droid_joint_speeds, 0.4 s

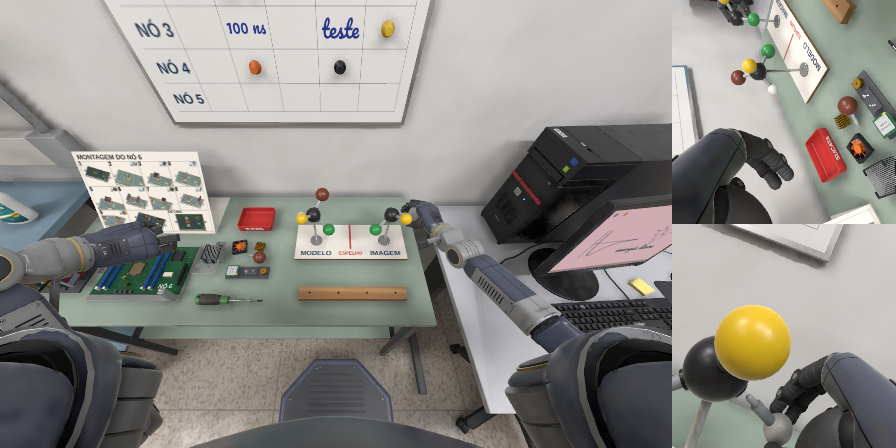R joints 75 48 -104 81 50 0 16, 593 -241 918, 52 36 -77, 83 1 56, 21, tips 14 29 124, 24 65 125, 6 65 125, -10 42 56, -22 41 51. L joints 92 32 -39 114 72 -101 -104, 385 419 1072, 63 31 -71, -31 94 14, 47, tips 15 -16 124, 23 -78 125, 7 -78 125, -10 -41 66, -22 -39 60. Torso joints 659. Base. Head 0 53. Camera 107 0 1512, 61 0 -80, 0 -100 0

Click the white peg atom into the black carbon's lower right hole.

[0.02, -0.05, 0.03, 0.02, -0.03, -0.04, -0.03, 0.94, 0.000, 0.000, 0.000, 0.000, 0.000, 0.000, 0.000, 0.000, 0.000, 0.000, 0.000, 0.000, 0.000, 0.000, 0.000, 0.00, 0.00, 0.00, 0.00, 0.00, 0.00, 0.00, 0.51, 0.000, 0.000, 0.000, 0.000, 0.000, 0.000, 0.000, 0.000, 0.000, 0.000, 0.000, 0.000, 0.000, 0.000, 0.000, 0.000, 0.000, 0.000, 0.000, 0.00, 0.00]
